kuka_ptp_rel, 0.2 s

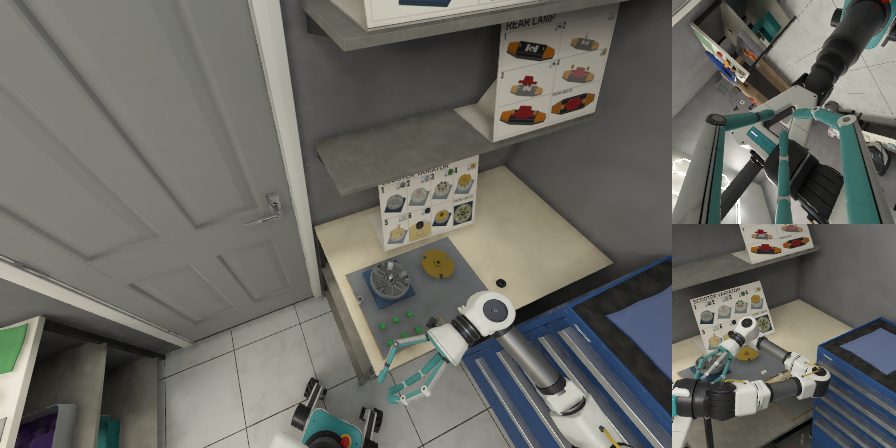R joints 81 58 -70 118 -31 91 -1, 259 -75 219, -75 52 -40, -50 -85 -17, 33, tips 0 -23 200, 20 11 200, -20 11 200. Torso joints 227. Base. Camera 184 19 919, 53 23 -82, 39 -92 -1

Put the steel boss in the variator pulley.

PTP_REL {A1 7.32, A2 -3.48, A3 -4.10, A4 -1.33, A5 -5.80, A6 0.59, A7 -7.87}
GRIP(33.2)
